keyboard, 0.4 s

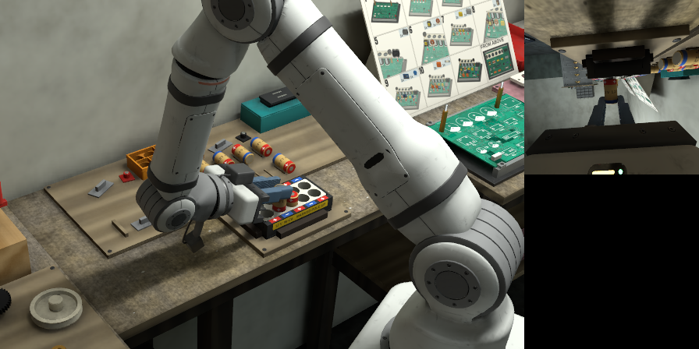R 65 772 1096, 76 27 59, -62 0 79, 21. Camera 848, 3 56 83, 100 -5 0

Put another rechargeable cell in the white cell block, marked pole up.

> f9 x10
